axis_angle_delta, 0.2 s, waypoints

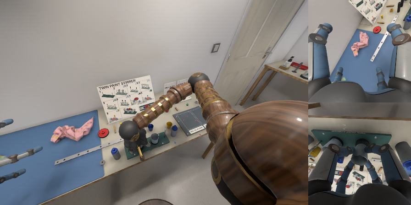R 482 -136 83, 27 -19 -94, 75 65 8, 46, tips 0 -32 179, 33 0 179, 0 34 178, -35 0 178. L 576 349 309, 66 -53 -54, -56 -82 12, 195, tips 0 110 179, 110 0 179, 0 -110 179, -110 0 179. Base. Camera 108 -38 774, 64 -35 -68, -48 -88 0

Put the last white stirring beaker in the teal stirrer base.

right position: 0.0 0.0 -0.2; rotation: 0.92 0.40 0.00 0.4; gripper: 3.1; thumb: 0.0 0.7 -0.3; index: -0.9 0.0 -0.4; middle: 0.0 -1.0 -0.4; ring: 0.8 0.0 -0.3
left position: 0.0 0.0 0.0
base: 0.0 0.0 0.0
